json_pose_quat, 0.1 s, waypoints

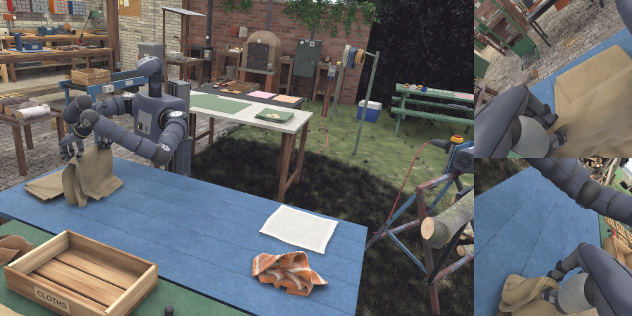R 406 121 1001, 0 1 -100, -27 96 1, 3, tips 16 35 125, 21 53 126, 9 53 126, -12 45 121, -27 48 110. L 579 180 1001, 0 1 -100, -47 88 1, 1, tips 20 -32 123, 21 -50 125, 4 -46 125, -12 -47 122, -27 -49 109. Base. Camera 1134 1581 1621, -70 -61 -38, -68 73 9
{"right": {"position": [0.406, 0.121, 1.001], "rotation": [0.001, 0.138, -0.990, -0.003], "gripper": 0.003, "thumb": [0.016, 0.035, 0.125], "index": [0.021, 0.053, 0.126], "middle": [0.009, 0.053, 0.126], "ring": [-0.012, 0.045, 0.121], "little": [-0.027, 0.048, 0.110]}, "left": {"position": [0.579, 0.180, 1.001], "rotation": [0.000, 0.242, -0.970, -0.003], "gripper": 0.001, "thumb": [0.020, -0.032, 0.123], "index": [0.021, -0.050, 0.125], "middle": [0.004, -0.046, 0.125], "ring": [-0.012, -0.047, 0.122], "little": [-0.027, -0.049, 0.109]}, "base": [0.000, 0.000, 0.000]}

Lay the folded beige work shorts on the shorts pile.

{"right": {"position": [0.419, 0.083, 0.992], "rotation": [0.000, 0.131, -0.991, 0.001], "gripper": 0.000, "thumb": [0.021, 0.079, 0.100], "index": [0.019, 0.027, 0.113], "middle": [0.005, 0.040, 0.119], "ring": [-0.011, 0.041, 0.118]}, "left": {"position": [0.593, 0.143, 0.991], "rotation": [0.001, 0.216, -0.976, 0.000], "gripper": 0.000, "thumb": [0.021, -0.069, 0.104], "index": [0.018, -0.025, 0.112], "middle": [0.005, -0.035, 0.118], "little": [-0.027, -0.048, 0.109]}, "base": [0.000, 0.000, 0.002]}
